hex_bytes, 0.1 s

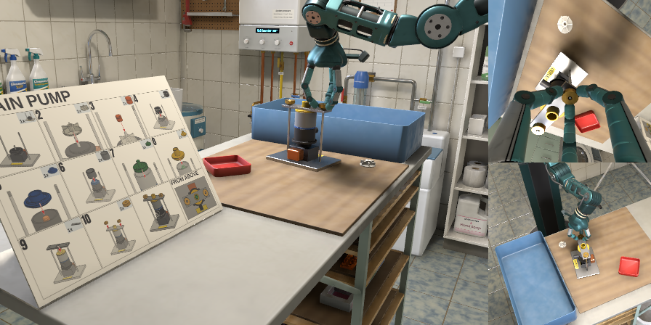R 210 194 1196, -1 100 0, -55 0 -83, 27, tips 0 -21 152, 19 11 153, -19 11 152. Base. Camera 371, 1 29 96, 100 -2 0

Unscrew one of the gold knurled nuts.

8008008008007F97A1DF58008167FE8008008007F3805801800800800
